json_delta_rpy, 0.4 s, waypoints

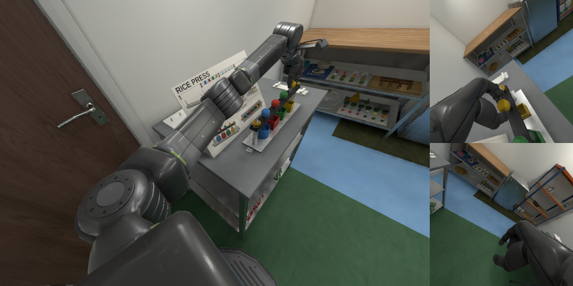R 470 -374 321, 0 -1 -100, 100 0 0, 12, tips 14 28 125, 15 66 126, 6 43 74, -10 41 66, -22 39 60. L 759 343 148, 2 -3 -100, -99 -13 -1, 20, tips 15 -29 124, 24 -65 125, 6 -64 125, -10 -43 56, -22 -42 51. Base. Head 50 41. Camera 128 64 467, 37 58 -72, 76 -64 -12

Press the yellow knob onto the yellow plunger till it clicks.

{"right": {"position": {"x": 0.1, "y": -0.2, "z": -0.1}, "rotation": {"roll": -0.1, "pitch": 0.0, "yaw": 0.0}, "thumb": {"thumb_x": 0.1, "thumb_y": -0.1, "thumb_z": 0.0}, "index": {"index_x": -0.2, "index_y": -0.2, "index_z": -0.1}, "middle": {"middle_x": -0.1, "middle_y": 0.0, "middle_z": -0.2}, "little": {"little_x": 0.5, "little_y": -0.2, "little_z": -0.7}}, "left": {"position": {"x": 0.2, "y": -0.4, "z": -12.9}, "rotation": {"roll": 0.1, "pitch": 0.0, "yaw": 0.0}, "grip": 0.05, "thumb": {"thumb_x": 2.0, "thumb_y": -20.2, "thumb_z": -6.2}, "index": {"index_x": -1.6, "index_y": 10.1, "index_z": -3.0}, "middle": {"middle_x": -0.4, "middle_y": 10.1, "middle_z": -4.0}, "ring": {"ring_x": -0.1, "ring_y": -0.3, "ring_z": -0.2}, "little": {"little_x": 0.5, "little_y": 0.4, "little_z": 0.4}}, "head": {"pan": -0.1, "tilt": 0.0}}
